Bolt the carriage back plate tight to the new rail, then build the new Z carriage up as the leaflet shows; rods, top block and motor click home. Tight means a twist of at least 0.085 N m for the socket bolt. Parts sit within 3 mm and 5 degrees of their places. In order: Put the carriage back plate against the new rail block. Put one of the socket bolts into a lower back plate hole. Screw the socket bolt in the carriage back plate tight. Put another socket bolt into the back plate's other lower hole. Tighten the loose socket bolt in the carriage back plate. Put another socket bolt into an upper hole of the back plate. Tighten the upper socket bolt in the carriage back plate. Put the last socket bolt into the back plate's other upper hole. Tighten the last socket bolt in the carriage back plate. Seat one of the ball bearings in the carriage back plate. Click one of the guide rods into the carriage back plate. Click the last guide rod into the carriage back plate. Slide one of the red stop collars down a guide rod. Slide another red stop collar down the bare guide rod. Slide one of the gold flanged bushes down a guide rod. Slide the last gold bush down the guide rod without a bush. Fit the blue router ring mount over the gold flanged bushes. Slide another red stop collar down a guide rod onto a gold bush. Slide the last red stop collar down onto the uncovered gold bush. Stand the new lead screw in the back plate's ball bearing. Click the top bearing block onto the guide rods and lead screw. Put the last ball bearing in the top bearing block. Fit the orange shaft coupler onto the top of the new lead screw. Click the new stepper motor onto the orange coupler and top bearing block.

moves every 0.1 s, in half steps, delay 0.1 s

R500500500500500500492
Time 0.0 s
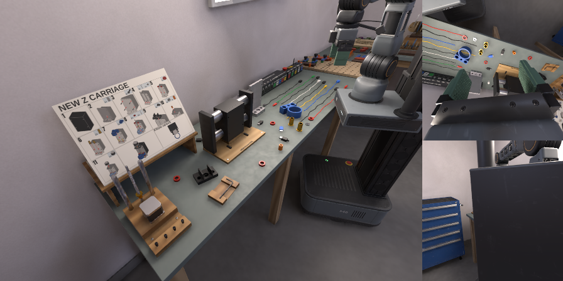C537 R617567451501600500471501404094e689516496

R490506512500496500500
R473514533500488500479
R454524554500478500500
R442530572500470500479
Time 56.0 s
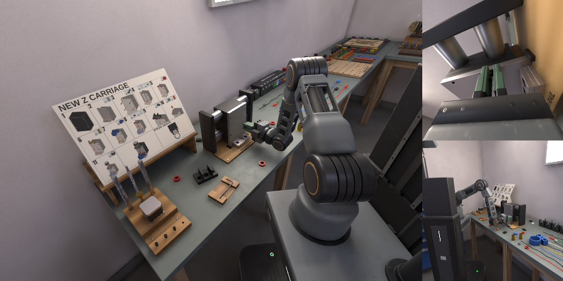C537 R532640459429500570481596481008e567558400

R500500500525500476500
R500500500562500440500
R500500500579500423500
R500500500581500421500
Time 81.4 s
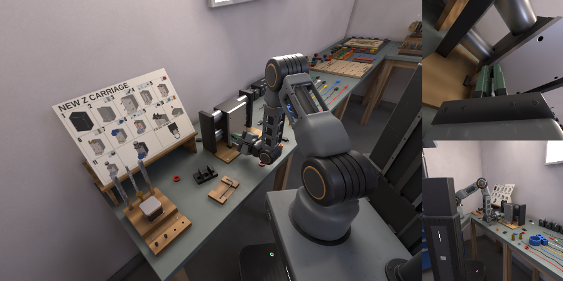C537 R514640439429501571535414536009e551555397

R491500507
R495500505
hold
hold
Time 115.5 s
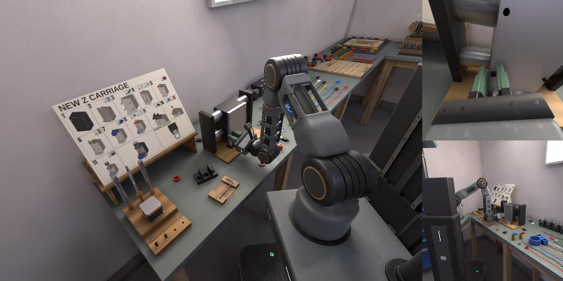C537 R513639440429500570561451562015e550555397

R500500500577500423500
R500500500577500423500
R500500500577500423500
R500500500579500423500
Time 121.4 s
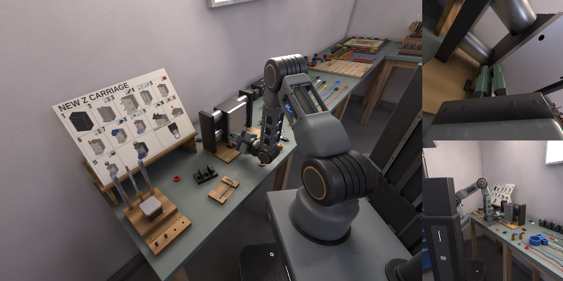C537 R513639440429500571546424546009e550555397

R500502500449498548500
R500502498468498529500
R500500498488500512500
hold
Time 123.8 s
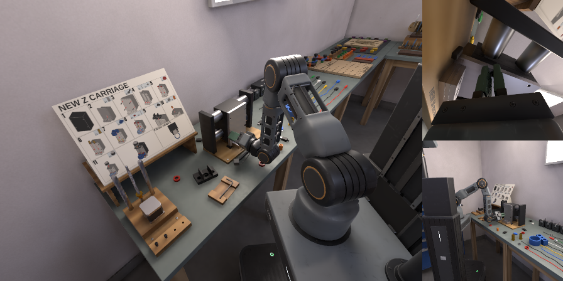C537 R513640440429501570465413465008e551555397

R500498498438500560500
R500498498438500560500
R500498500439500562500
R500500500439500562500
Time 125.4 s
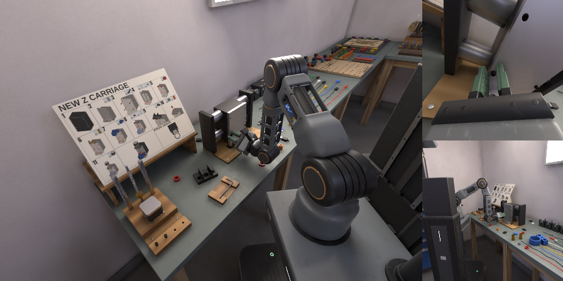C537 R513640440429501570558445559017e550555397

R502502486495500497500
R501504469491498493500
R478502451486492486500
R448500437483486478500
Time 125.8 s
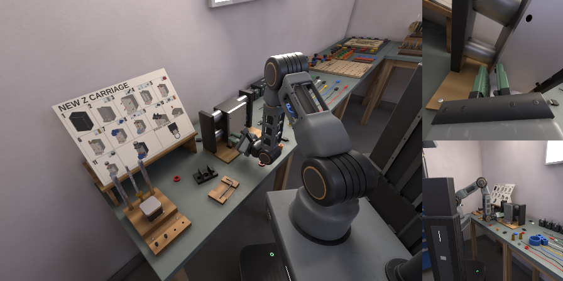C537 R513640436428506570556445562017e550553396

R431494430482482472500
R430490426484480472500
R429488422486480472500
R429486422488480472503
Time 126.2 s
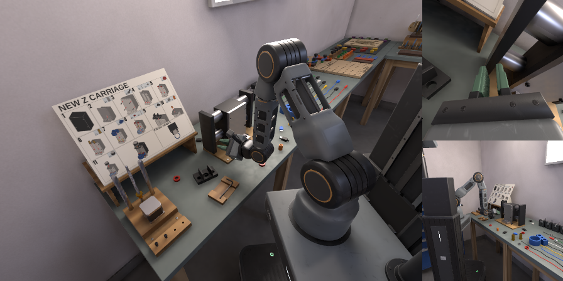C537 R497639419423531556533445577017e541539381

R431482419490478471500
R433480417492478471500
R434484415492478471500
R438490414492480471500
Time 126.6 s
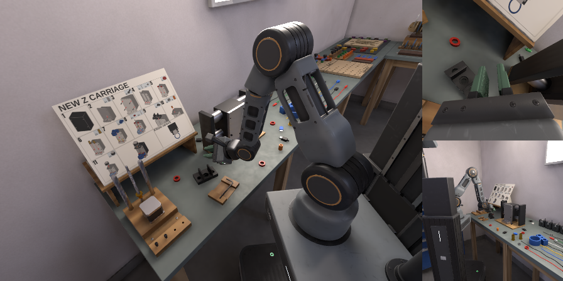C537 R484635404424549543512446583020e537530367

R446498413491482469500
R452502414491482469500
R452500412489482467500
R450496411489484467500
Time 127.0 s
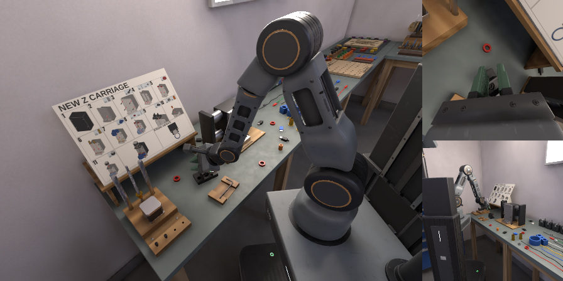C537 R472635383434570528486453587020e536524350

R449492407491484467500
R451494404491484467500
R455498404491484467500
R457502401491486467500
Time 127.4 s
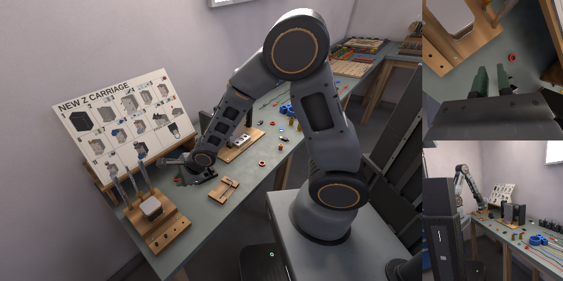C537 R462634366448584517469463587020e535522342

R458506399491486467500
R460510397491486467500
R465516402489488465500
R472524409491490465500
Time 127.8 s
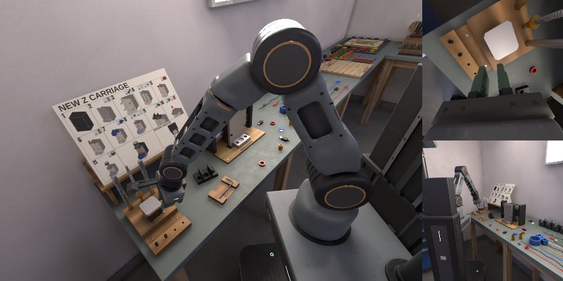C537 R453635345469595507453478585020e528525336

R488540423491492465500
R503552441493494467500
R515554465496498472500
R518548485497500480500
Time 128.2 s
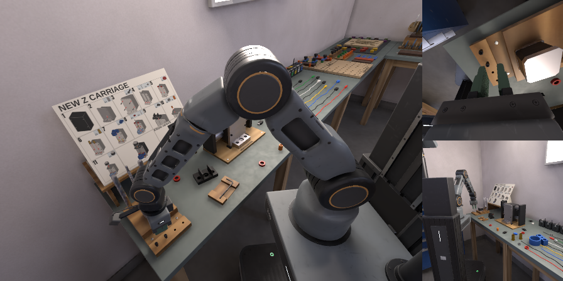C537 R452645330495600501445497584020e514534330

R514528498498500490500
R504510501
hold
hold
R500510502
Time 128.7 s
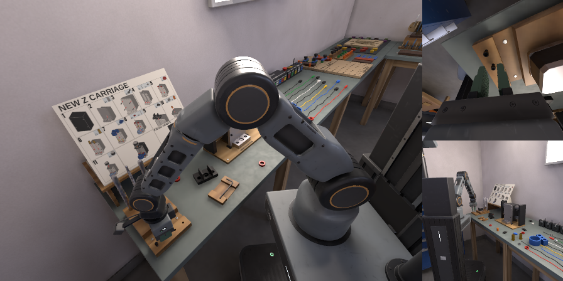C537 R454648329500600500445500584020e512537330

R500520502500500500497
R500526502
R500524502
R500514502
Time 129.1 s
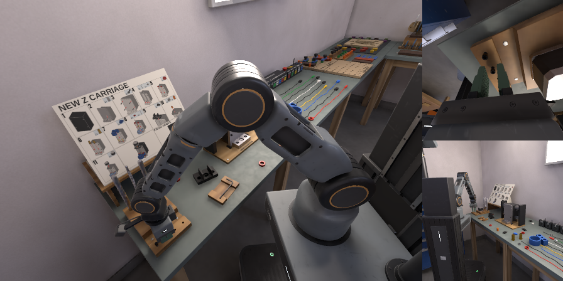C537 R454653330500600500445500584019e510539330

hold
hold
R500500500500500500483
hold
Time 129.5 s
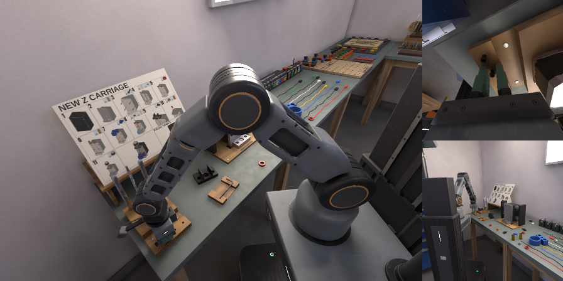C537 R454654330500600500445500584012e509539330

hold
hold
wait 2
R500478502
R505458505
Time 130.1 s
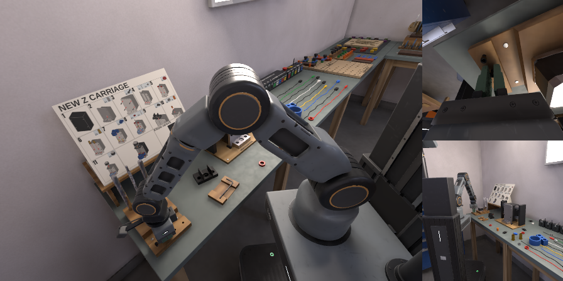C537 R454654330500600500445500584009e509539330

R526450522500506500500
R547456541500510500500
R552460561503508508500
R548462578506504515500
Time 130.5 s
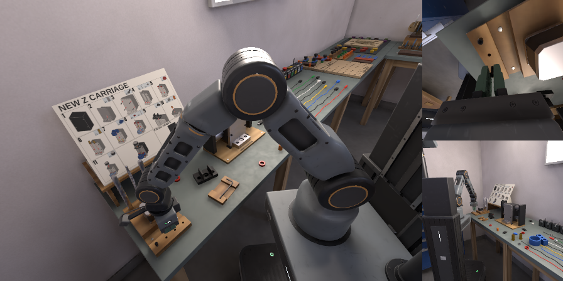C537 R460644336499600500449499586009e520530334

R540464591512500523500
R533466598514498528500
R530468603517498532500
R530470607519498531500
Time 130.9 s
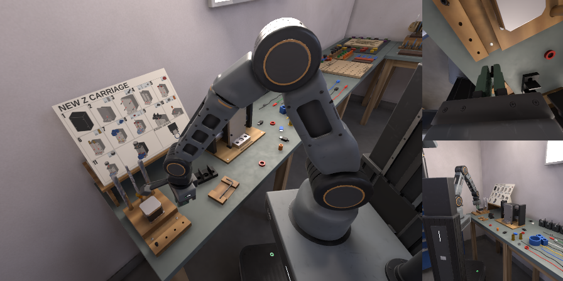C537 R468637352484598507450486586009e531524338

R532472606521498531500
R532474606523498529500
R536474604524500527500
R538472603526500524500
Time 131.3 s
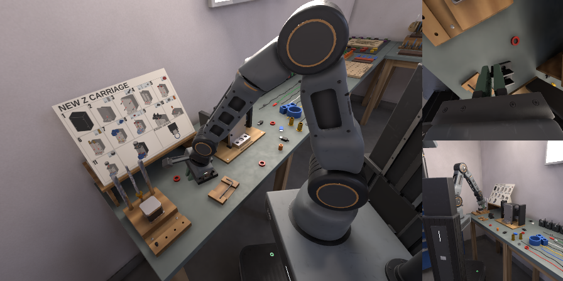C537 R476630377460589522456460580009e544519343

R542470605526500524500
R547468606526502524500
R550464604528504522500
R554460599532504521500
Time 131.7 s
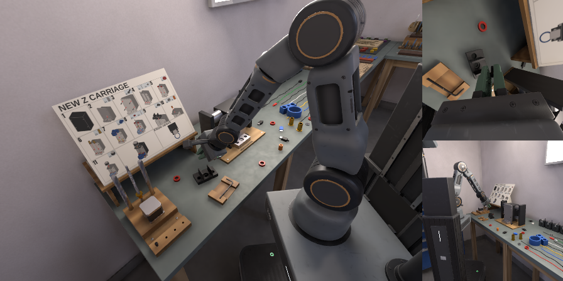C537 R484625395447577535464442573009e549518345

R559456592533504519500
R562452588533504519500
R567448579533506517500
R572446574535506517500
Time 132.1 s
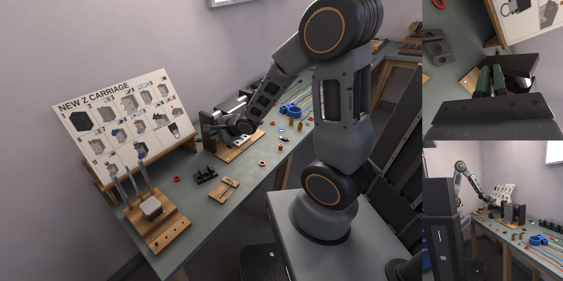C537 R498615417437556554477420556009e556518348

R578450571535506515500
R583462568532506511500
R587482566530506510500
R589502565528506508500
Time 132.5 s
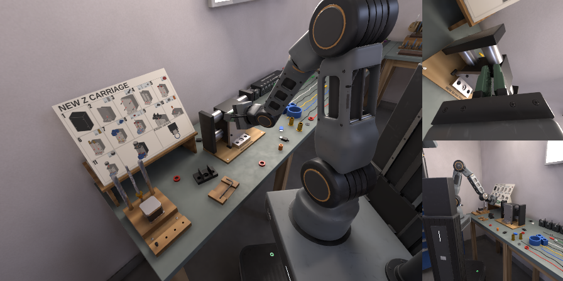C537 R512606429435537566486409538009e560518350

R583522568528502510500
R575536567528498510500
R563544567528494512500
R552544565528492512500
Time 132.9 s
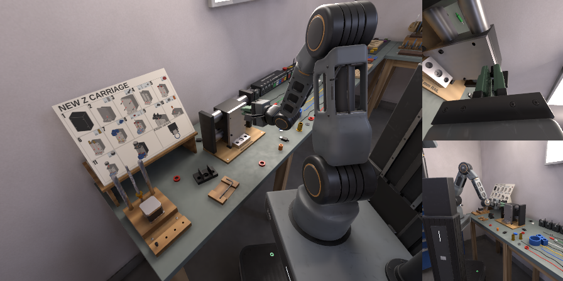C537 R530610443434518573493402518009e565525368

R532536552524492511500
R512524537515494508500
R499510518509498503500
hold
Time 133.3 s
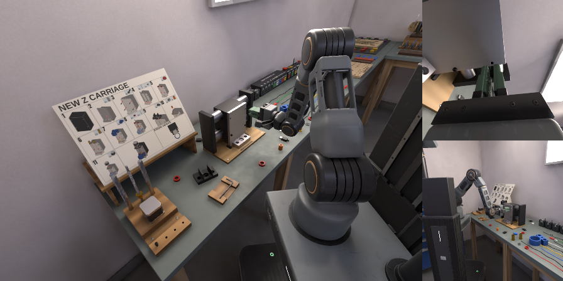C537 R537617455429500570500400501009e570539387

hold
hold
hold
R494498501
R490498503498498500500
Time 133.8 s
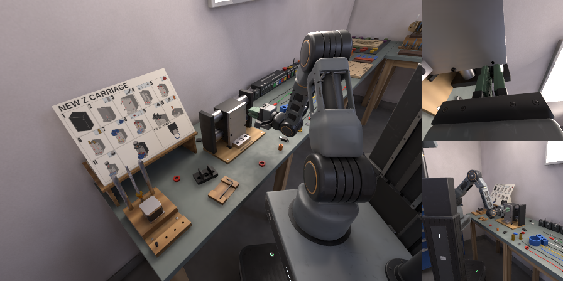C537 R537618455429500571500400500009e570539387

R488498504
R491498505
R491498507
R491500507
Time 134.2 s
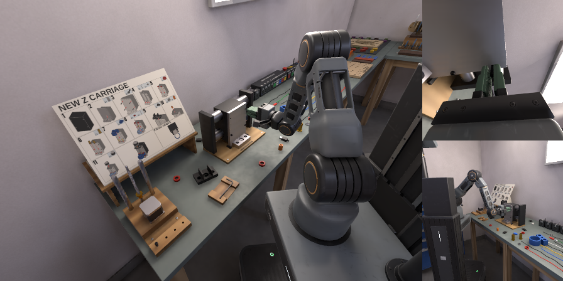C537 R535617456429501570500400501009e569539387

R491500507
R491500507
R491500509
R493500509
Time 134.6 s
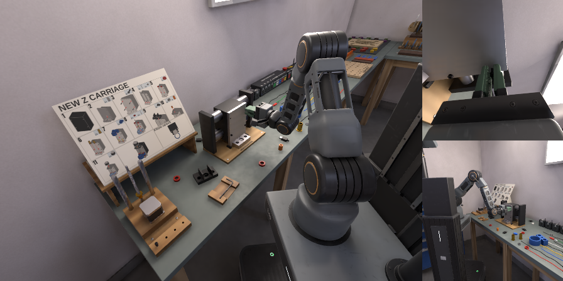C537 R533617458429501570500400501009e568539387

R493500507
R493500507
hold
R494498503
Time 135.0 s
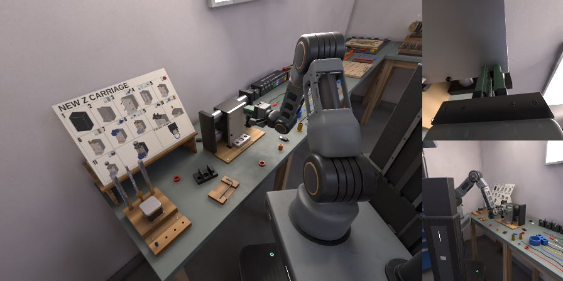C537 R532617459429501570500400501009e567540388

hold
hold
R496500503491500509500
R497500505477500522500
R497500505459500539500
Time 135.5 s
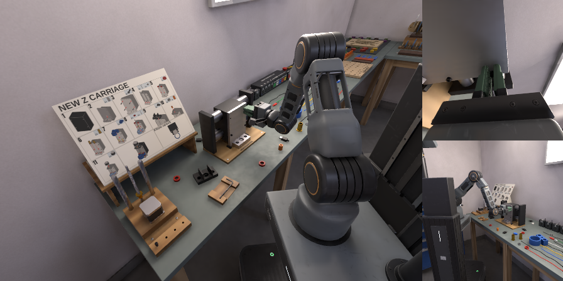C537 R532617459429501570505400506009e567540388

R497500505447500553500
R496500503440500558500
R496500503438500560500
R496500503438500560500
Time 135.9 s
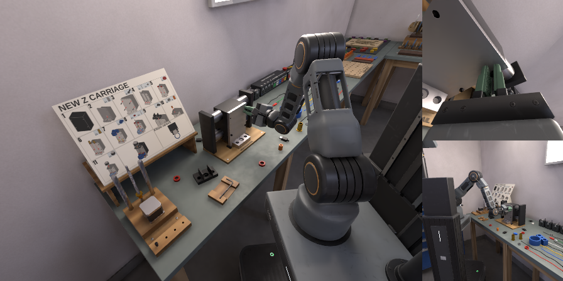C537 R532617459429501570540418541009e567540388

R496500503442500555510
R496500503459500539506
R498500500
R498500500525500476500
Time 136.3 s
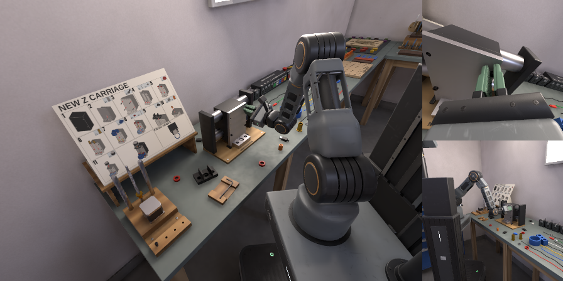C537 R532617459429501570561452563011e567540388

R502500498562500442500
R500500500578500425500
R500500500581500421500
R500498500583500421500
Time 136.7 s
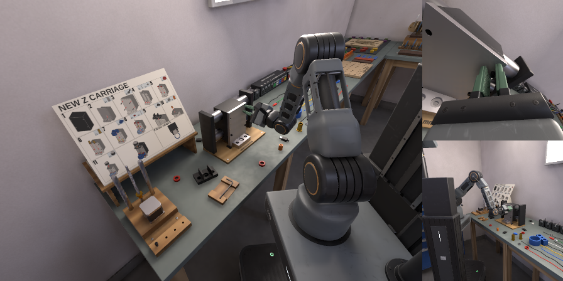C537 R532617459429500570539417540015e567540388

R500500500583500421500
R500500500581500421500
R500500500581500421500
R500500500583500421500
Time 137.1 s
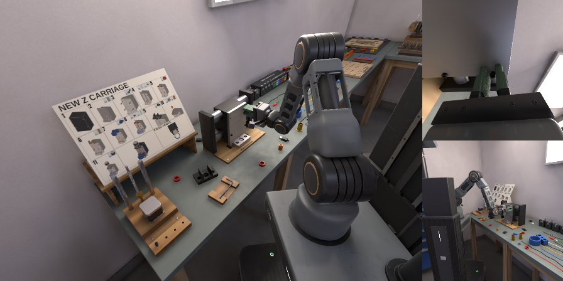C537 R532617459429500570476406476015e567540388

R500500500583500421500
R500500500581500421500
R500500500581500421500
R500500500583500421500
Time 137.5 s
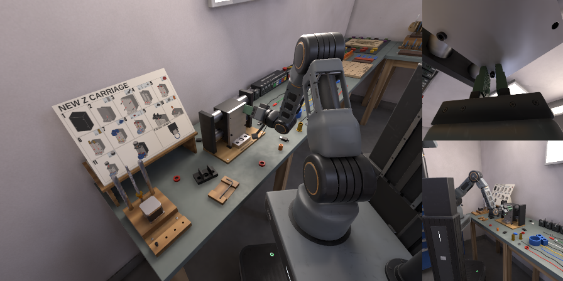C537 R532617459429501570435461434015e567540388

R500500500583500421500
R500500500583500421500
R500500500581500421500
R500500500581500421500
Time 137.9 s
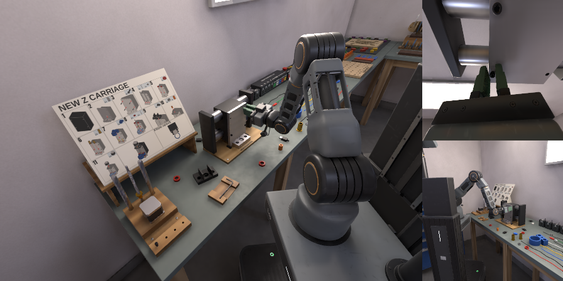C537 R532617459428501570437543435015e567540388

R500500498583500421500
R500500500583500423500
R500500500581500423500
R500500500583500421500
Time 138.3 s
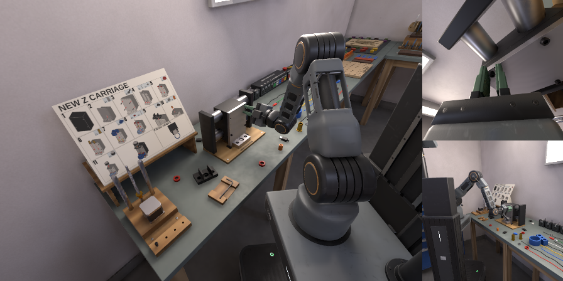C537 R532617459428500570480596479015e567540388

R500500500578500425485
R500500500553500449500
R500500500527500476500
R500498500509500491500
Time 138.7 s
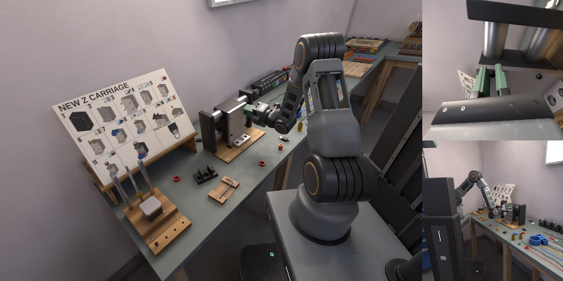C537 R532617459428501570522595522011e567540388

R500500500502500498500
hold
hold
hold
hold
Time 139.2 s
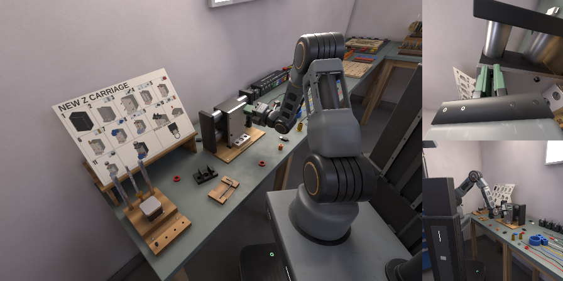C537 R532617459428501570526593525009e567540388

R500500500466500531500
R500500500433500565500
R500500500419500579500
R500500500419500577500
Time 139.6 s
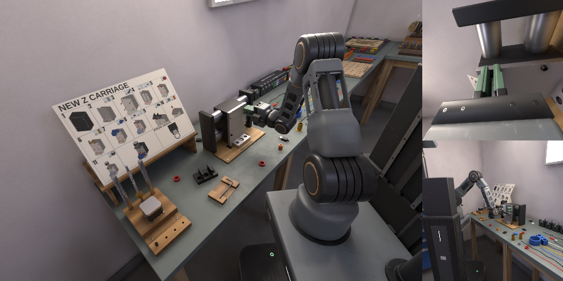C537 R532617459428500570496600495009e567540388

R500500500417500577500
R500500500417500579500
R500500500417500579500
R500500500417500577500
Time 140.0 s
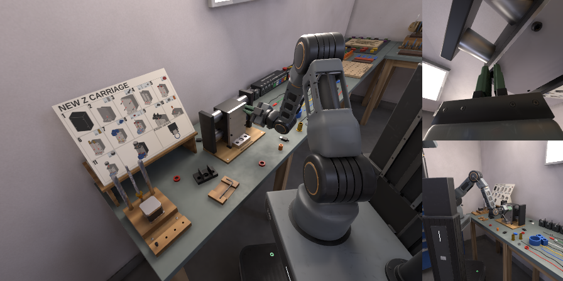C537 R532617459429500570446563444009e567540388

R500500498419500577500
R500500498419500579500
R500500498417500579500
R500500498417500579500
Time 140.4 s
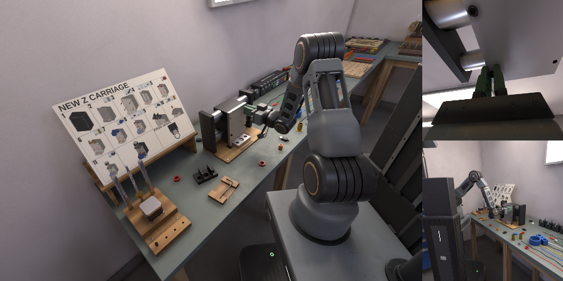C537 R532617459429500570431485430009e567540388

R500500498419500579500
R500500498419500579500
R500500498417500579500
R500500498417498579500
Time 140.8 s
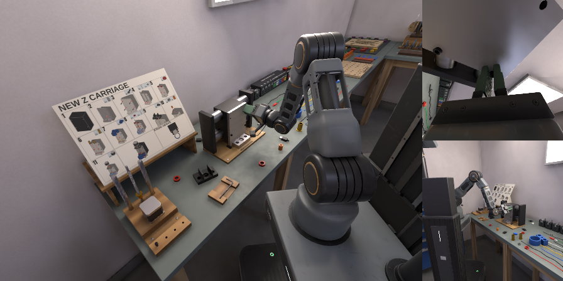C537 R532617460429500570467411467009e567540388

R500500498417498579500
R500500498419500579500
R500500498419500579500
R500500498417500579500
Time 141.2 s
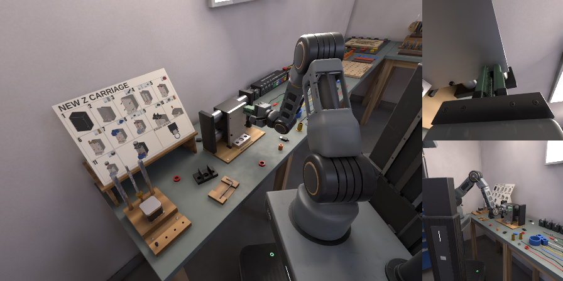C537 R532617460429500570517403517009e567540388

R500500498417500579500
R500500498422498575510
R500500498447498551506
hold
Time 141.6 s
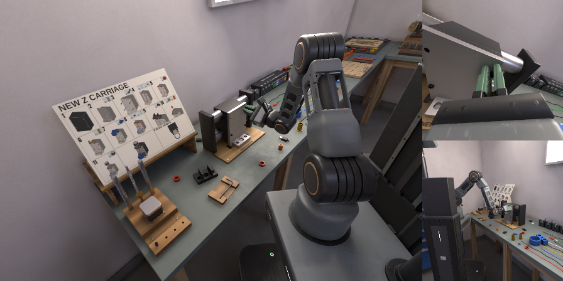C537 R532617460428500570561452563009e567540388

R500500498525500476500
R502498500562500440500
R502498500579500423500
R500500500583500421500
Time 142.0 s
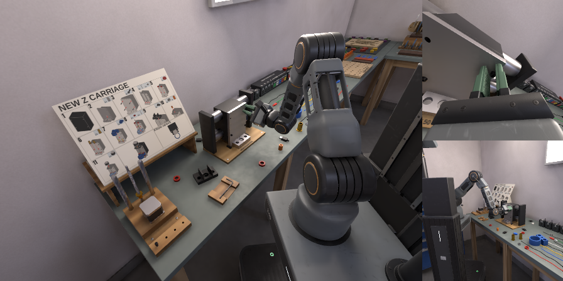C537 R532617459428501570539417540015e567540388

R500500500583500421500
R500500500583500421500
R500500500583500421500
R500500500581500421500
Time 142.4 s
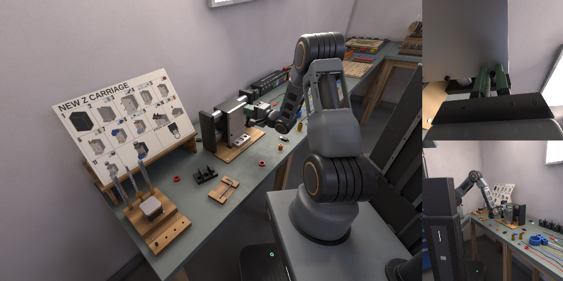C537 R532617459428500570490401490015e567540388

R500500500581500423500
R500500500583500421500
R500500500583500421500
R500500500583500421500
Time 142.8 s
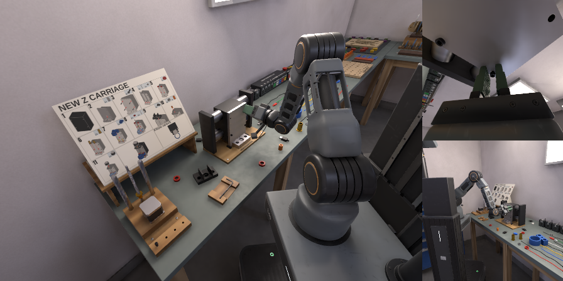C537 R532617459429501570442444441015e567540388

R500500500581500421500
R500500500581500421500
R500498500583500421500
R500500500583500421500
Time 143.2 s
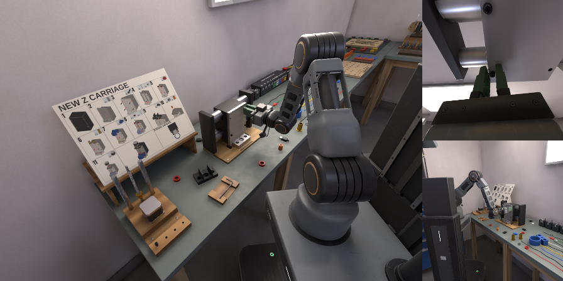C537 R532617459428501570434533432015e567540388

R500500500583500423500
R500500500581500423500
R500500500581500421500
R500500500583500421500
